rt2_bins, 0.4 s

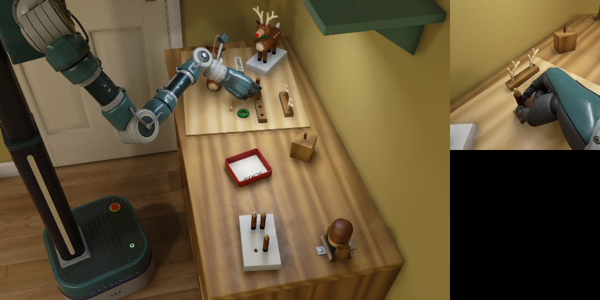R 648 -176 53, 74 15 -65, 21 -98 1, 1, tips 15 34 124, 16 57 125, 6 44 70, -10 40 62, -21 40 56. Base. Camera -16 -1207 1028, 32 61 -72, 88 -47 0

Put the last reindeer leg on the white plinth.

0 127 125 145 128 128 127 255 128 128 128 128 128 128 128 128 126 128 129 126 127 128 126 128 128 128
